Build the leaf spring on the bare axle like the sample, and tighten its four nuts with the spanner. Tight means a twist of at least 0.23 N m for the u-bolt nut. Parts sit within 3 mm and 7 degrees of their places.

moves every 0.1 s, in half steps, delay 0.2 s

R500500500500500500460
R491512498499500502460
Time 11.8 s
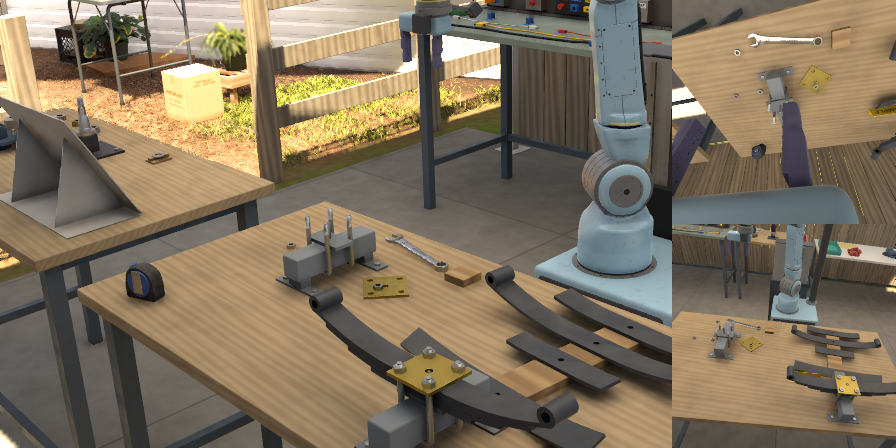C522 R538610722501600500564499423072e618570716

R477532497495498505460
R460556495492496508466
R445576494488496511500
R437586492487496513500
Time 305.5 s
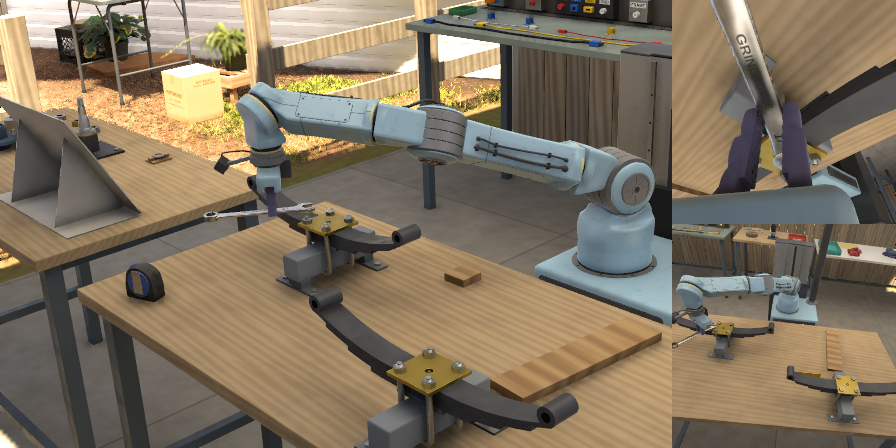C522 R455671701500600500495500600018e535633688

R502500500
R502500500500498500500
R502500500
R502500501500498500500
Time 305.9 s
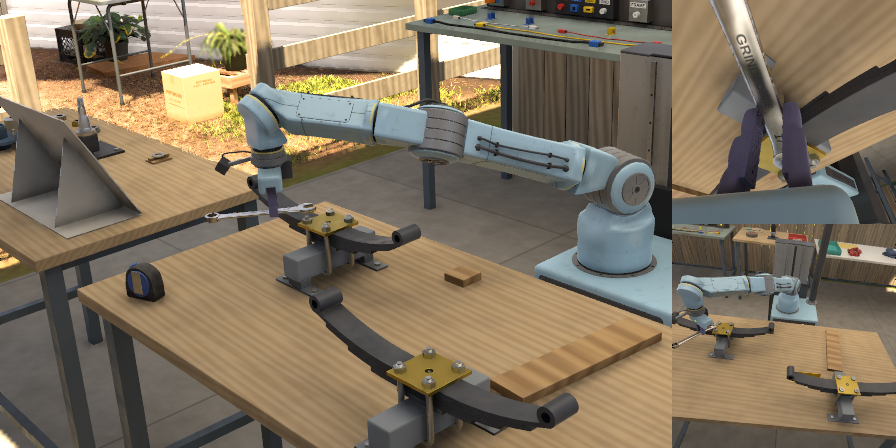C522 R456671701500600500493500600018e535633687

R502500501500498500500
R502500501500498500500
R502500500500498500500
R502500500500498500500
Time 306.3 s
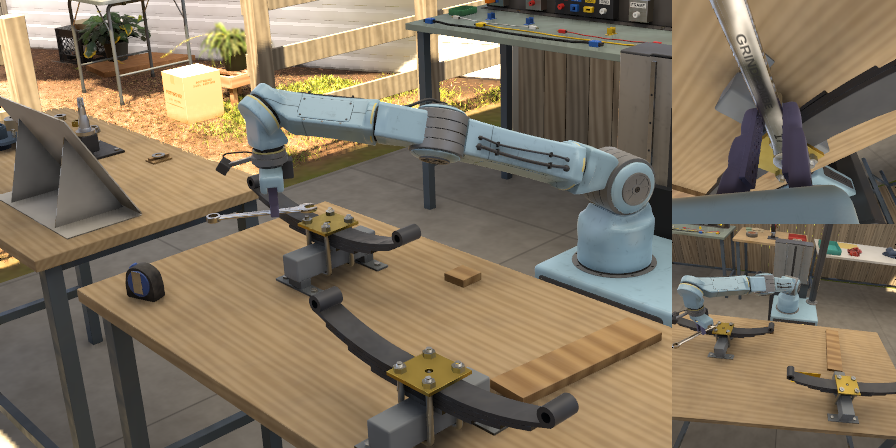C522 R456672701500600500492500600018e535633686

R502500500500498500500
R502500501500498500500
R502500501498498500500
R504500501498498500500
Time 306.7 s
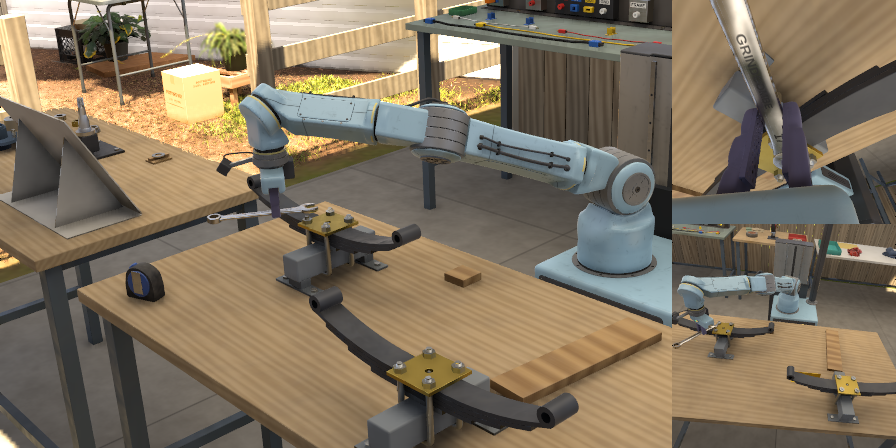C522 R457672701500600500490500599018e536632686

R504500499500498500500
R502500500
R500500502500498500500
R502500501
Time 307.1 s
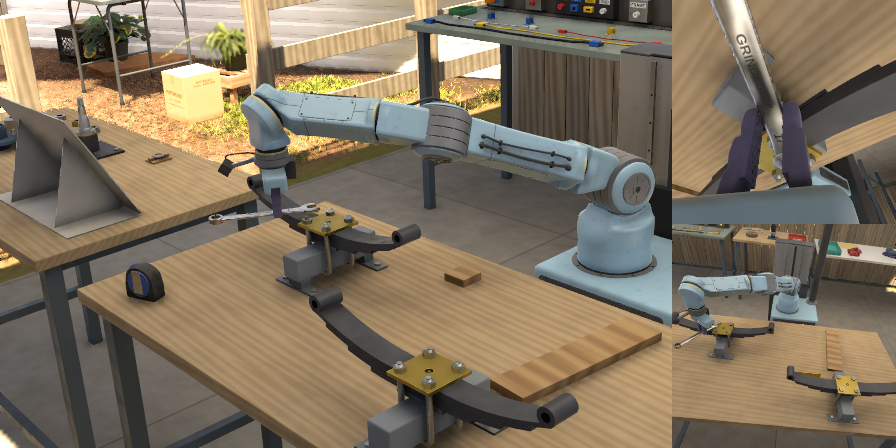C522 R457672701500600500489500599018e536632685

R502500501500498500500
R502500500
R502500500500498500500
R502500500
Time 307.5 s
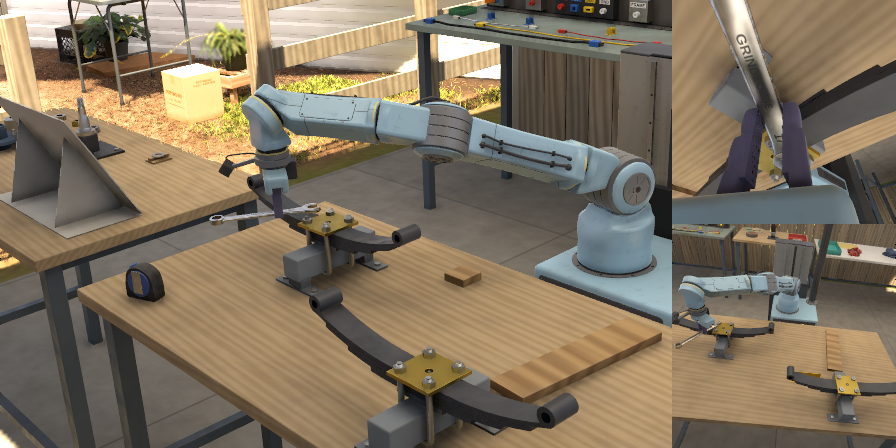C522 R458672702501600500487500599018e537631684

R502500500500498500500
R502500501
R502500501500498500500
R502500501
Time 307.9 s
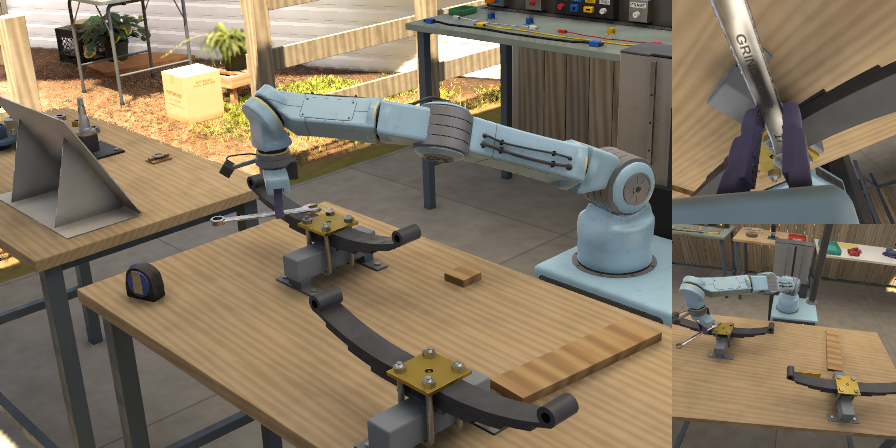C522 R458673702501600500486500599018e537631684

R502502500500498500500
R502500500
R502500500500498502500
R502500501500498502500
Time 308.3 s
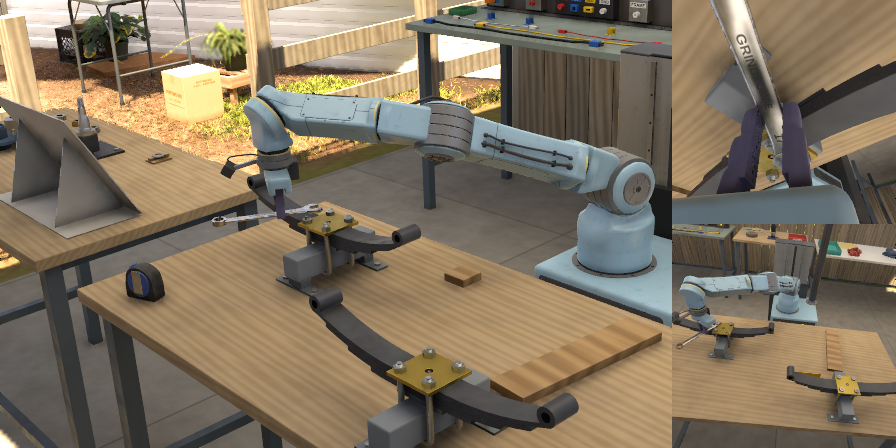C522 R459673702501600500485500599018e537631683

R502500501500498500500
hold
hold
hold
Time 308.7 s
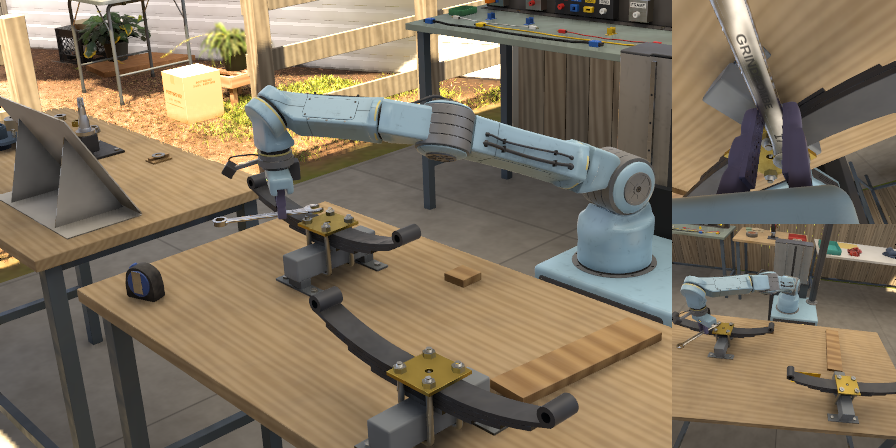C522 R459673702500600500483500599018e538630683

R502500500
R502500500500498500500
R502500500
R502500501500498500500
R502500501500498500500
R502500501500498500500
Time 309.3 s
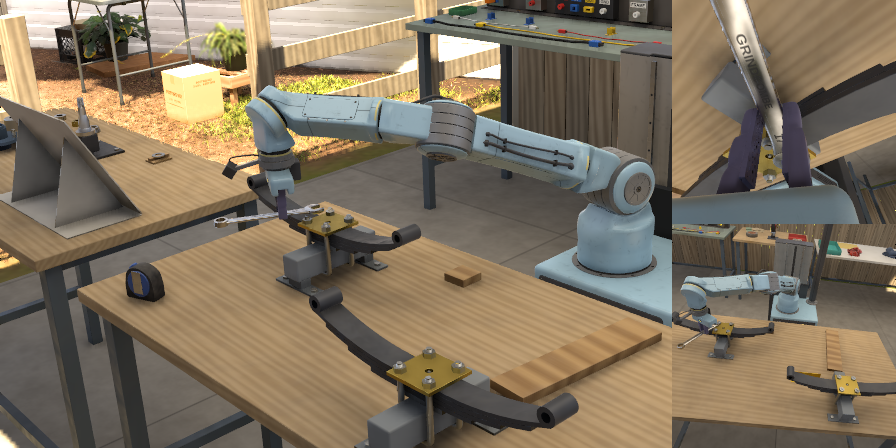C522 R459673702500600500483500598018e538630682

R502502500500498500500
R502500500
R502500500500498500500
R502500501
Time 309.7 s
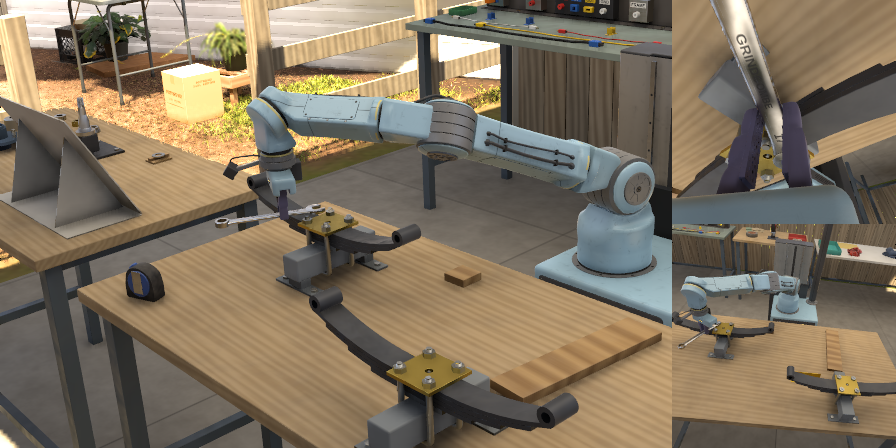C522 R460674702500600500481500598018e538630682

R502500501498498500500
R502500500
R502500500500498500500
R502500500
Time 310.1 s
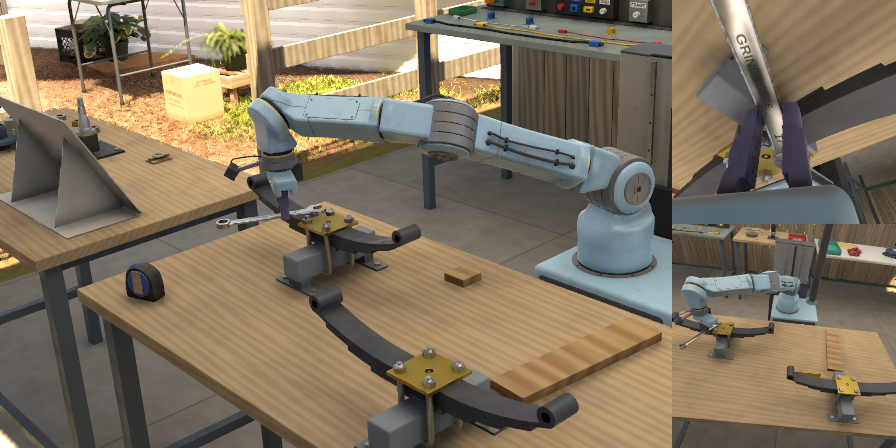C522 R460674702500600500480501598018e539629681

R502500501500498500500
R502500501500498500500
R502500501500498500500
R502500501500498500500
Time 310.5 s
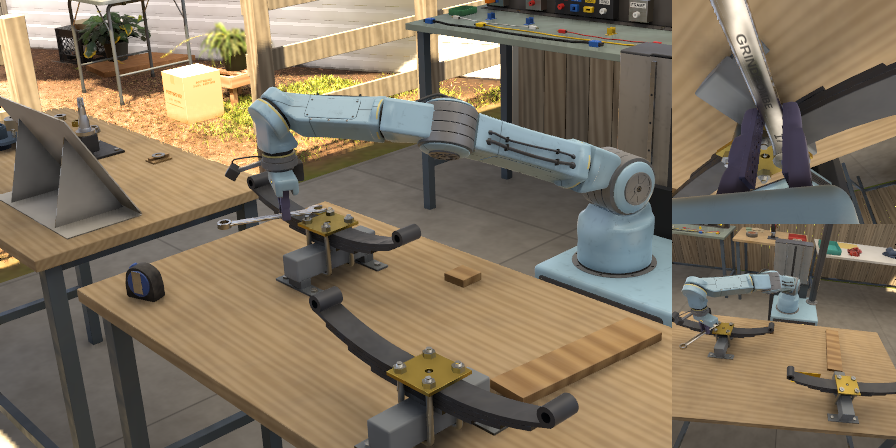C522 R461674702500600500478500598018e539629681

R502500501500498500500e501504494
R502500500500498500500
R502500500500498500500
R502500501
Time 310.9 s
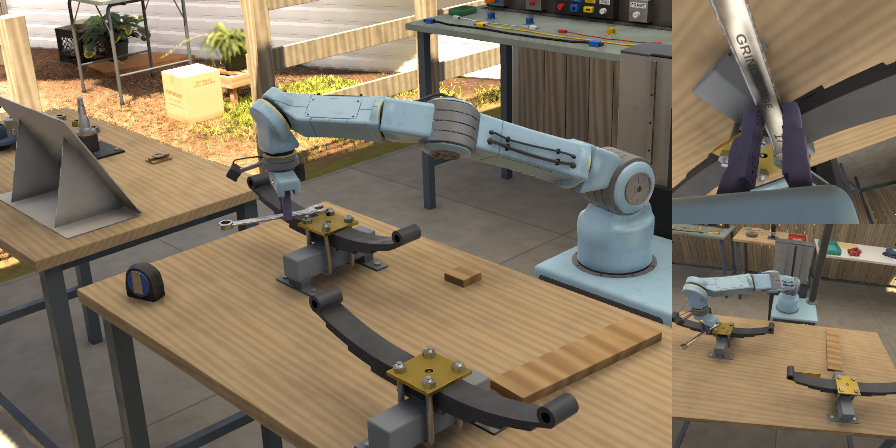C522 R461674703500600500477500597018e539629680

R502500501500498500500
hold
R502500500500498500500
R502502501
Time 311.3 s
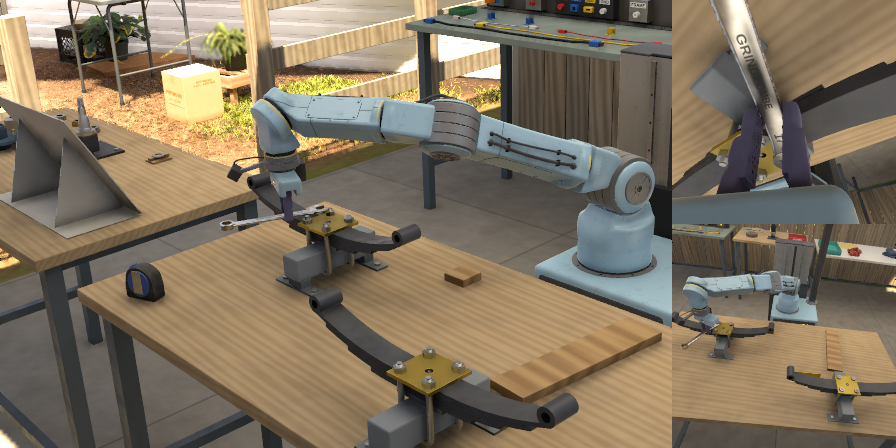C522 R462674703501600500475500597018e540629680

R502502501500496502500
R500498500500500500500
R498498500500500500500
hold
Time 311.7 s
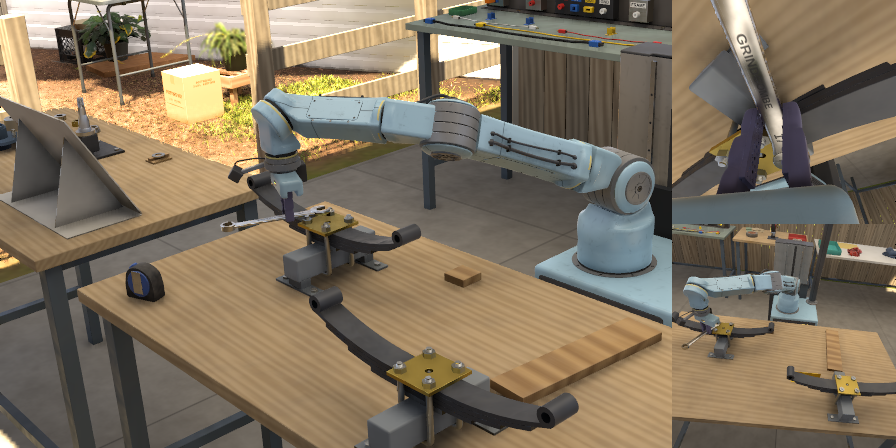C522 R462675702500600500474500597018e540629679

R500498500
hold
hold
R500500502500498500511
hold
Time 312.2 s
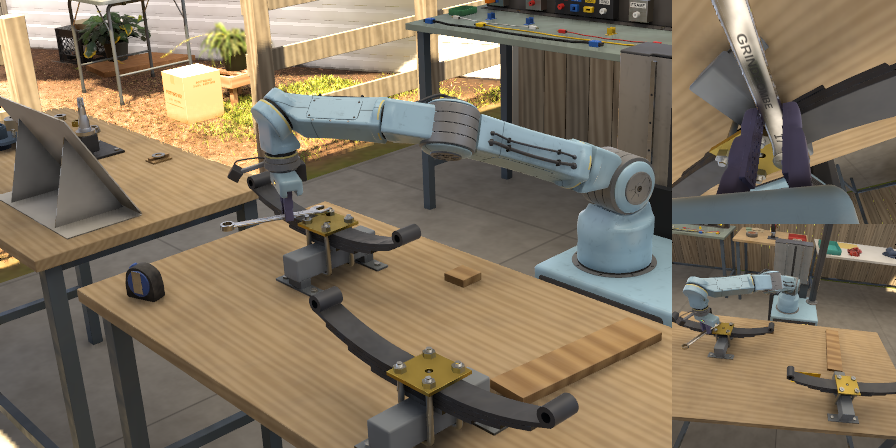C522 R462675703500600500475500597018e540629679

hold
hold
R500498500
R500482502
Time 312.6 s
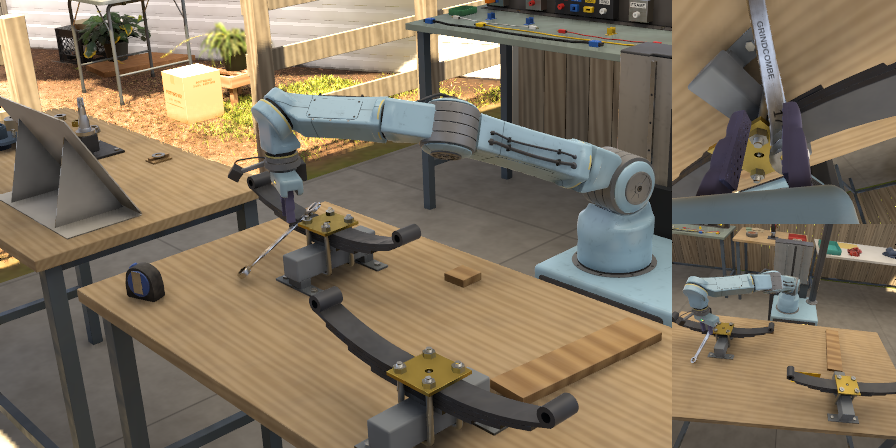C522 R462675703500600500474500597029e540629680

R499460504
R499432504
R500414500
R501410498
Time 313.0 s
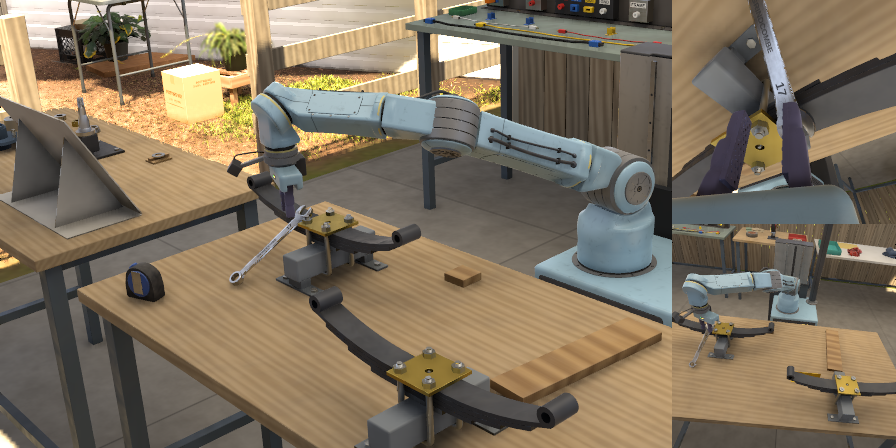C522 R462668703500600500474500597029e540626683

R500420500
R500442500
R500464500
R500482498
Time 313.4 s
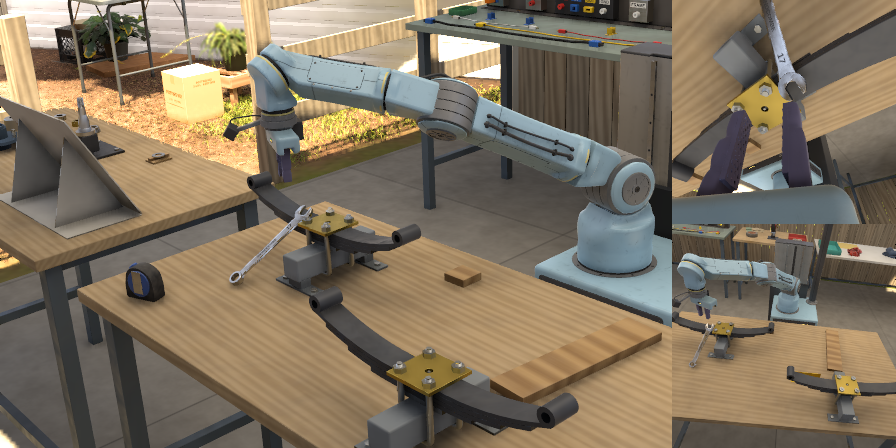C522 R462650703500600500474500597029e539621692

hold
hold
hold
R496524501504496501500
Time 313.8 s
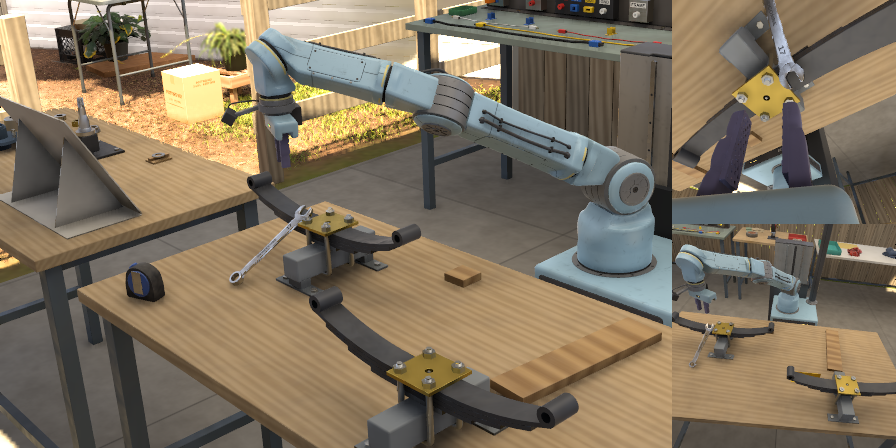C522 R462647703500600500474500597029e539622695

R490548500508490500500
R485574497510484500500
R482590500513482501500
R483590498513482501500
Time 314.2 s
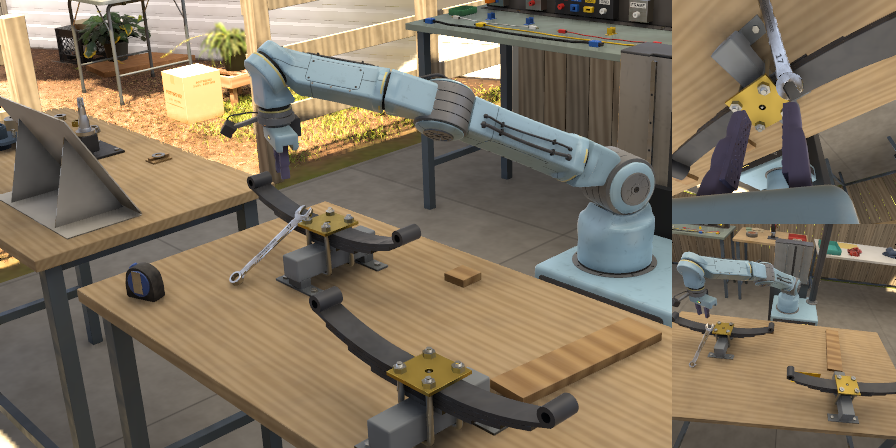C522 R460657703500600505467496594029e538624689

R484582500513482501500
R488558503509488502500
R494538499506492501500
R496518499
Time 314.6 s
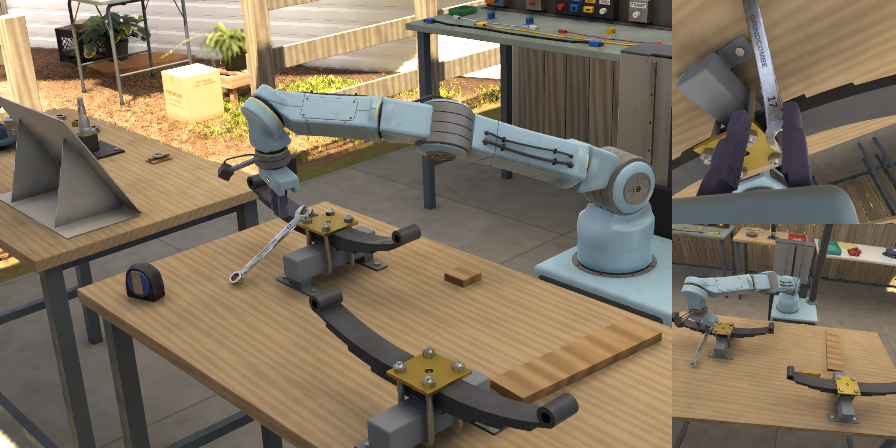C522 R457674703498599513456487589029e537631682

hold
R500500500
hold
R500502500
R500514502e500512490
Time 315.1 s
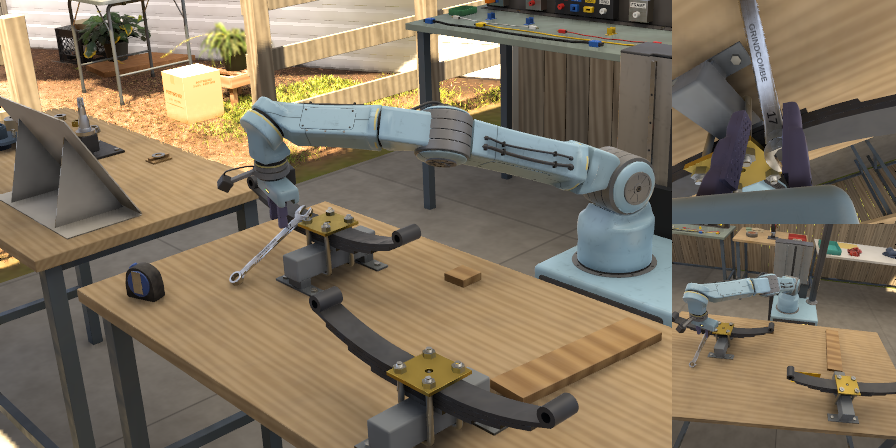C522 R456676703498599515455486588029e537632681

R500528502
R500536502
R502532501
R504524499
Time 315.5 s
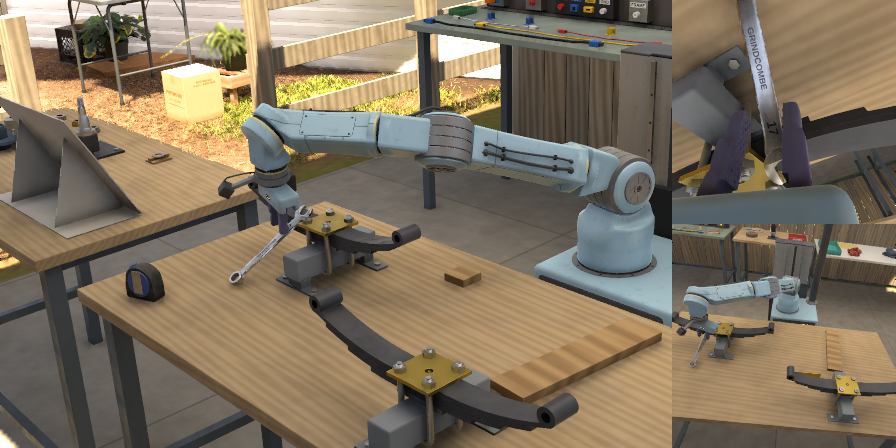C522 R456682704498599515455486588029e537635679

R503518495
R501510498
hold
hold
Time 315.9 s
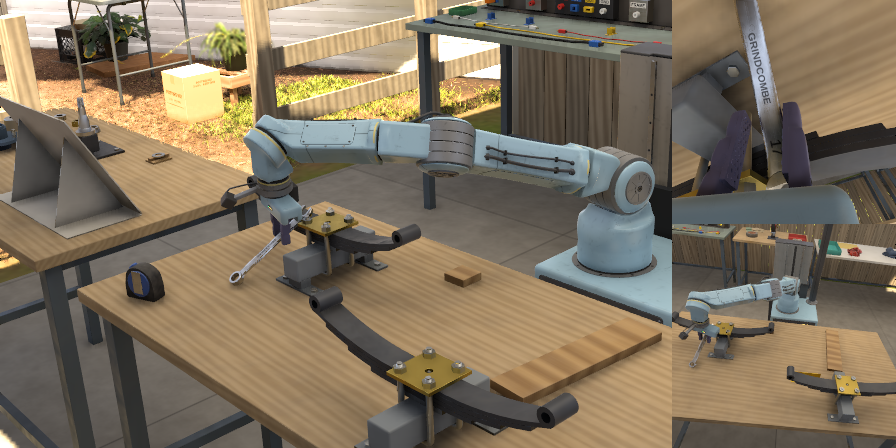C522 R457685703498599514455486588029e537636677

R500498500500498500471
hold
R500500500
hold
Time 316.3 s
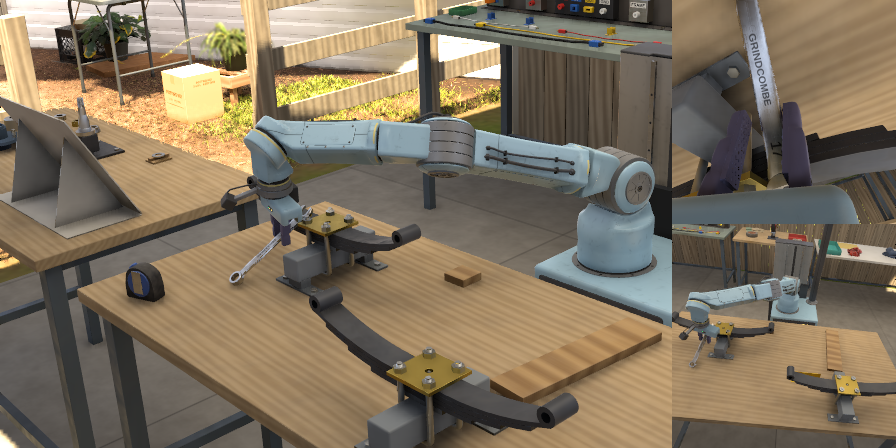C522 R457685703498599514454486588019e537636677

hold
hold
R500498500
R500486500
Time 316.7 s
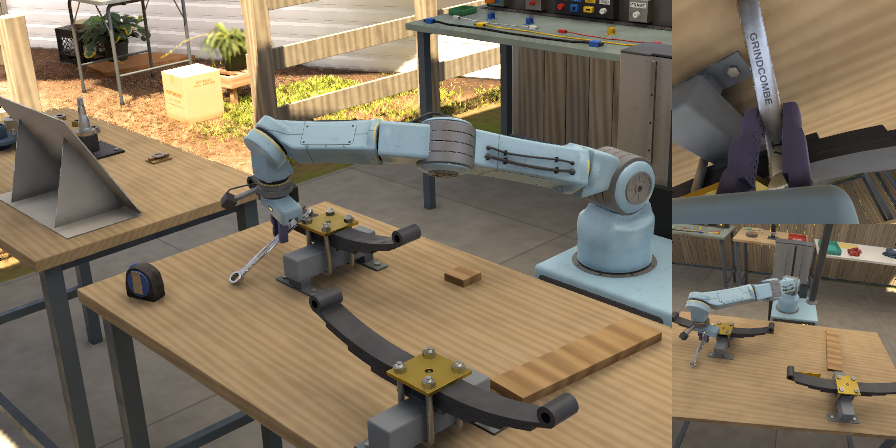C522 R457685703498599514454486588018e537636677

R500474500
R500470500
R500474500
hold
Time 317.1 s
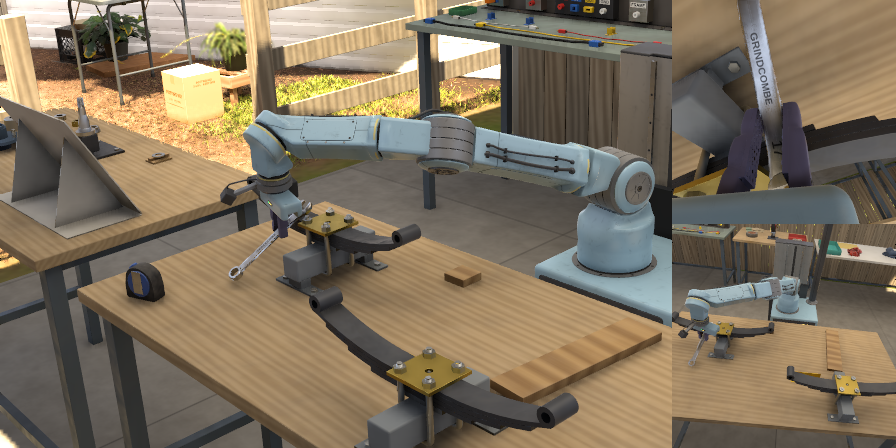C522 R457681703498599514454486588018e537634678

R500494500
hold
hold
R502494501496500507500
R502488501489498513500
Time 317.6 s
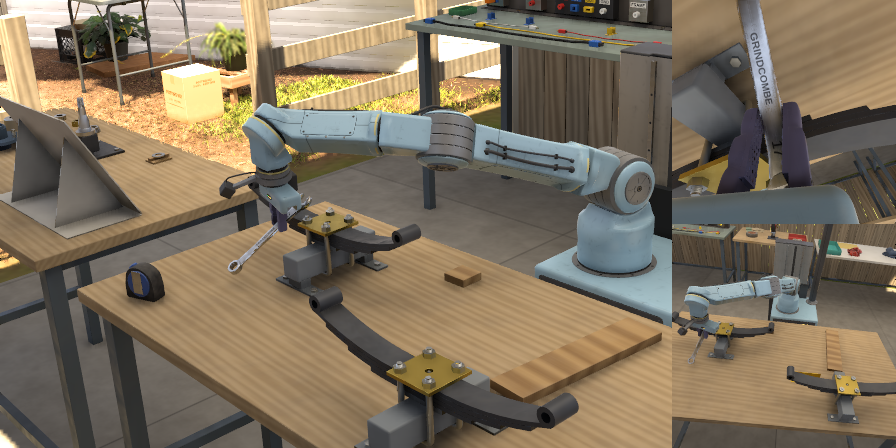C522 R457679703498599514454486588018e538634679

R505478503484496518500
R505474503479496523500
R507470504475496526500
R507468503475496526500
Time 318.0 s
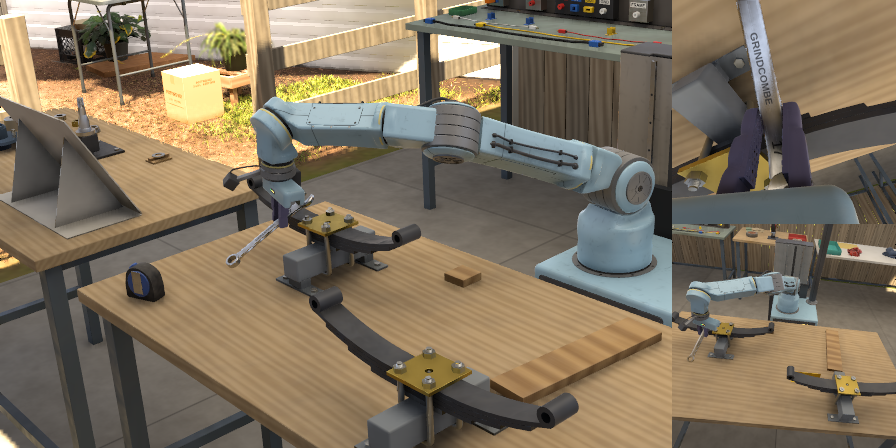C522 R457675704485599503454490588018e543625676

R507470504475494526500
R507470504476494528500
R509470504477494526500
R511472504479492523500
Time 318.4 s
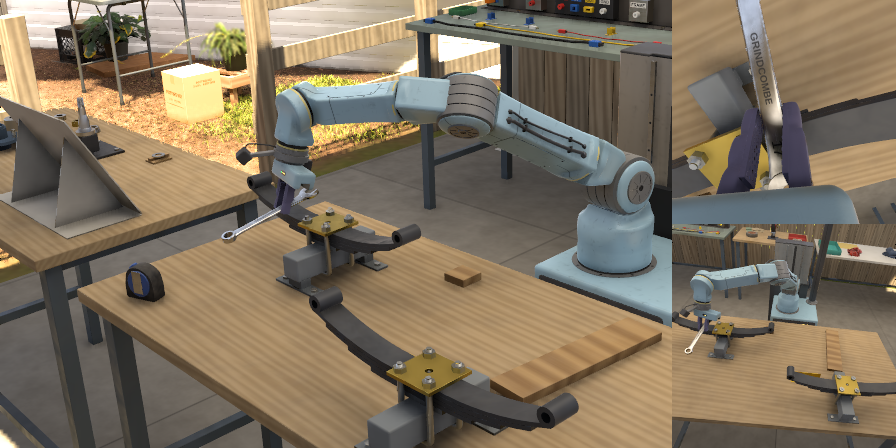C522 R459670704467594486452496588018e550613678

R520480506483484516500
R530488505490476509500
R539494508495470503500e515472529
R543496509498466500500
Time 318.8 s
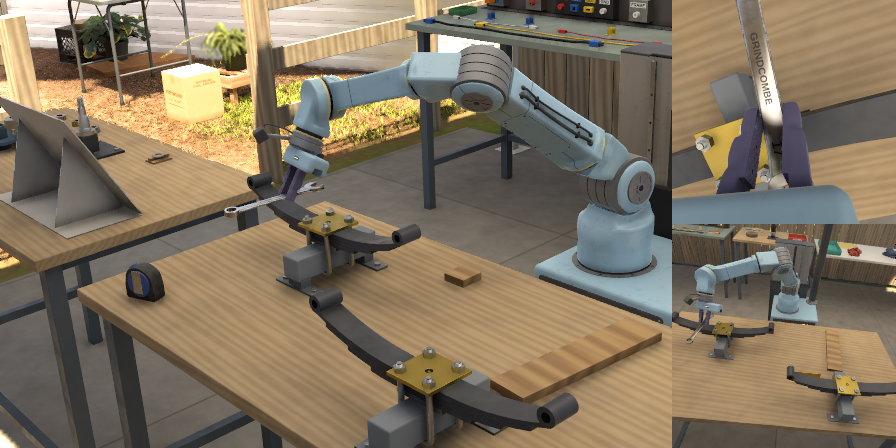C522 R462665705456585470444500583018e556604683

R545500508500464500500
R545500510500464500500
R545500510500464500500
R545500510500464500500
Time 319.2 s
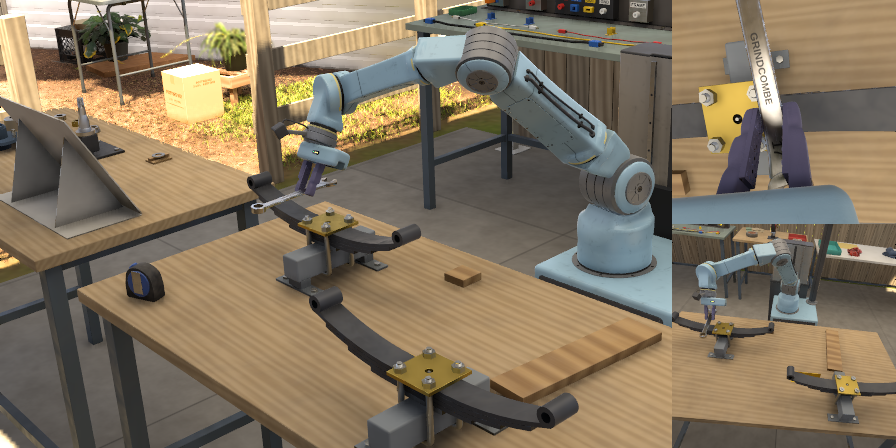C522 R473665707465584458423500563018e559598690

R545500508500464500500
R545500510500464498500
R545500510500464498500
R545502510500464500500
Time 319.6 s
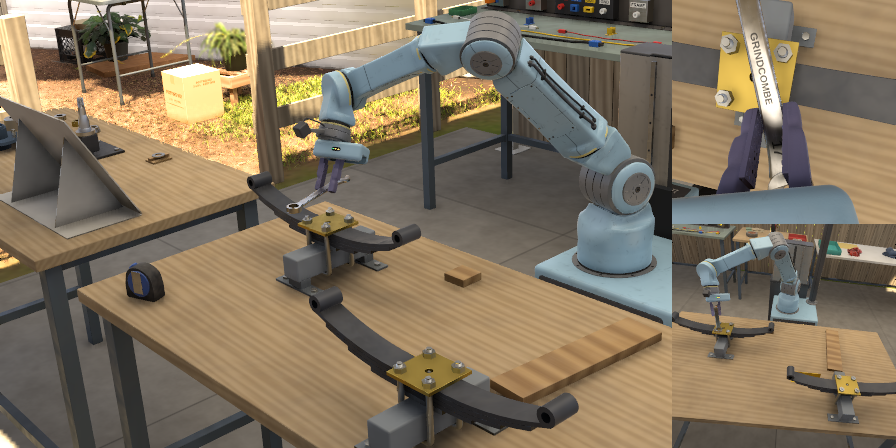C522 R483665709478584450408500540018e561594697

R547500510500464500500
R546500512500464498500
R546502512500464498500
R545502510500464500500
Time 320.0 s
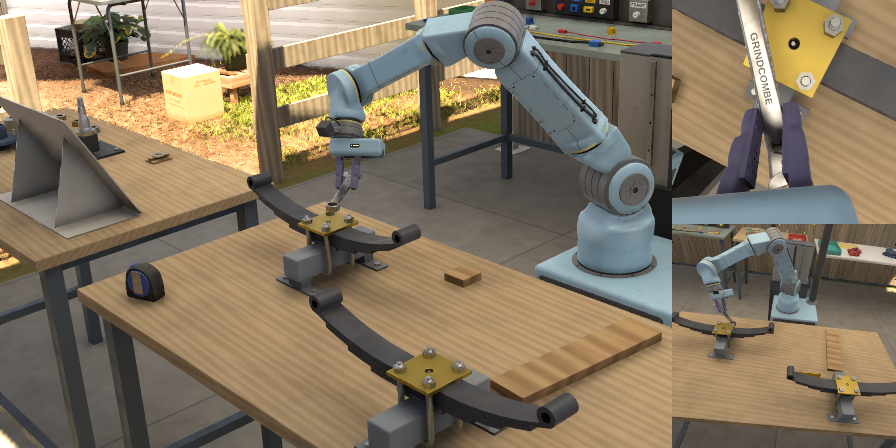C522 R493665711493584446401500513018e564591703

R545500510500464500500
R544500512500466500500
R546502512500466500500
R546506512500466500500
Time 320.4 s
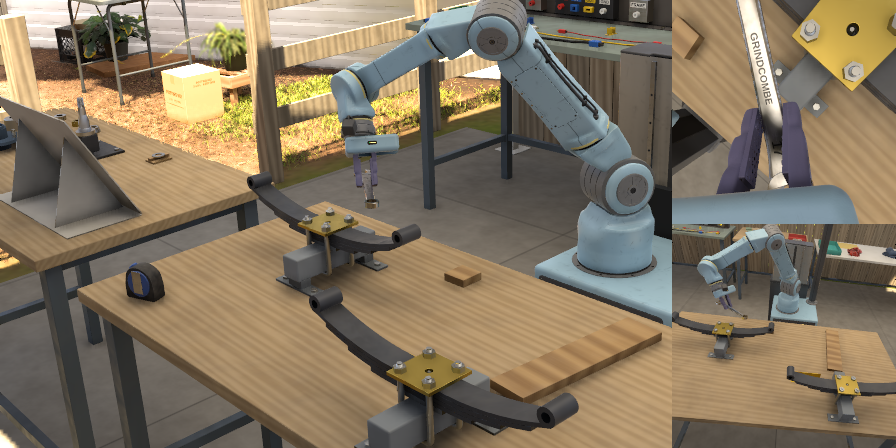C522 R503665713507584445401500486018e566589708

R542516511500470498500
R535532510501474498500
R533550509502480500500
R528564508500486500500
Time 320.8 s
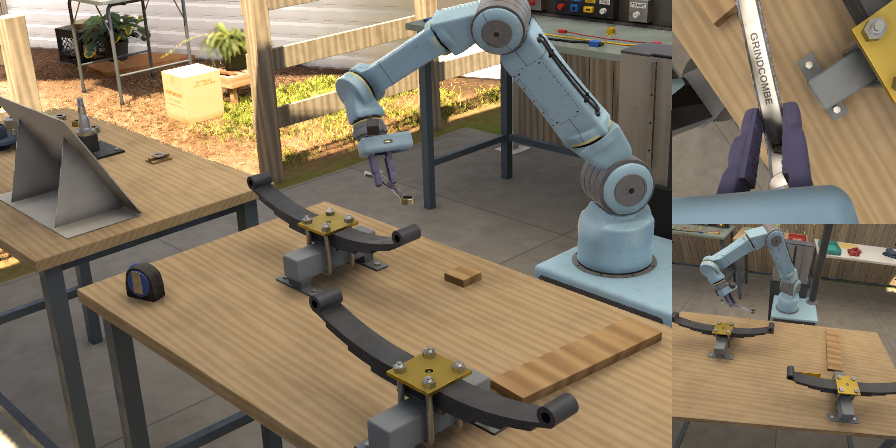C522 R512669715520584449407500464018e567588710

R523578509
R519592510500496500500
R516590509
R514582507e457536493
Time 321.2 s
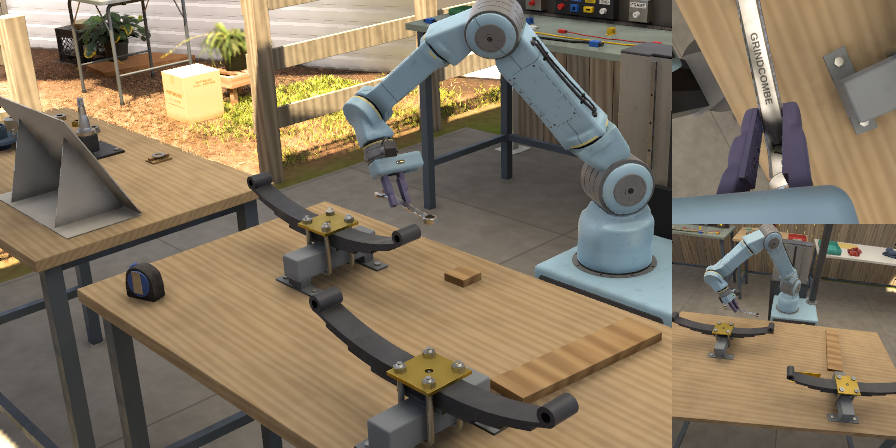C522 R517683717523583450409500458018e561592710

R511562504
R507538503
R505516503
R500504500
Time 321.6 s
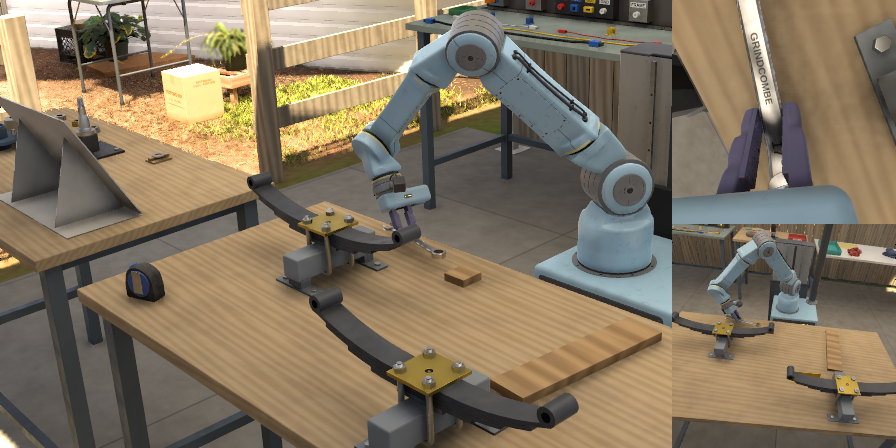C522 R520700718523584450410500457018e554599709

hold
hold
hold
hold
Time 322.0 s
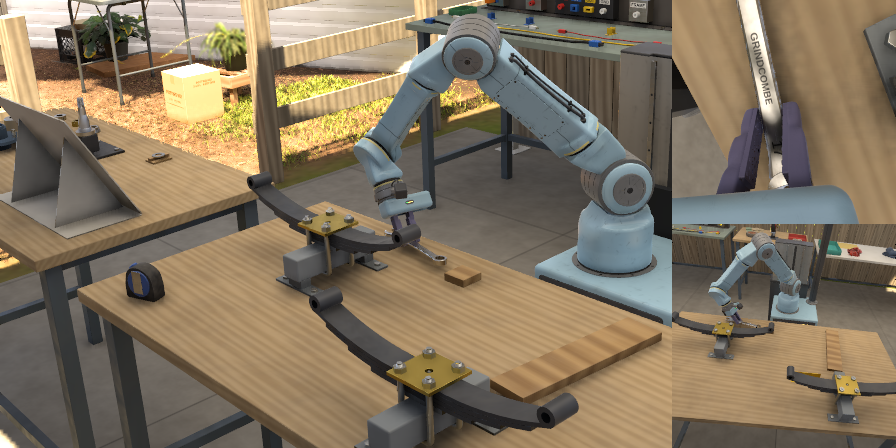C522 R520701718523584450410500457018e554599709

hold
R500498502
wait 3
R500502500
R500506500
R500508500
R500508500
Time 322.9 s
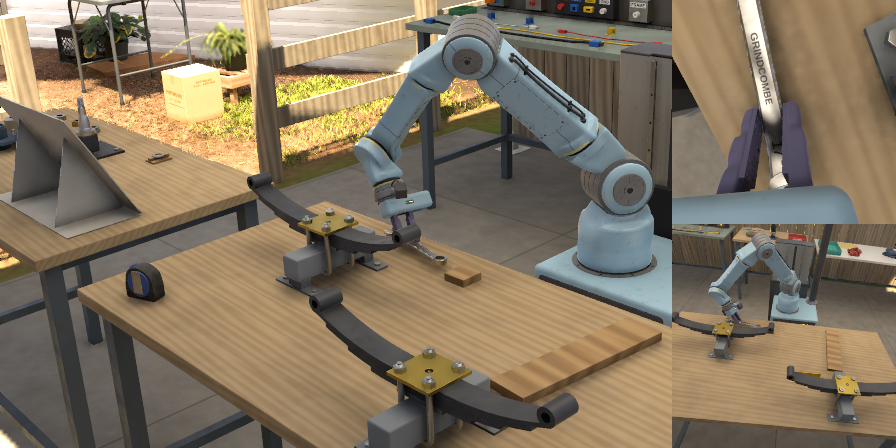C522 R520701718523584450410500457018e553599710

R500508500
R500508500
R500508500
R500500500
